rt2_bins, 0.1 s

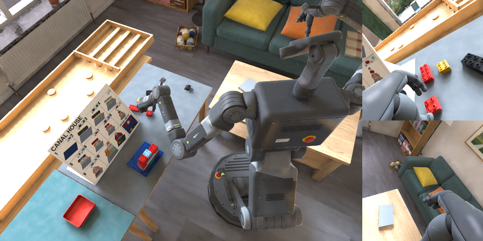R 453 -182 421, 0 0 -100, 100 0 0, 96, tips 15 -12 123, 21 106 124, 4 106 125, -13 107 122, -28 104 102. L 300 609 51, 0 -1 -100, -24 -97 1, 43, tips 14 -17 124, 24 -75 125, 6 -76 125, -10 -40 66, -22 -39 59. Base. Camera -509 416 1207, 53 1 -85, -5 -100 -4

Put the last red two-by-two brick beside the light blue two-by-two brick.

0 128 128 128 128 128 128 0 128 128 128 128 128 128 128 128 128 128 128 128 128 128 128 128 129 124 128 128 128 140 128 128 128 128 128 128 128 128 128 128 128 128 128 128 128 128 128 128
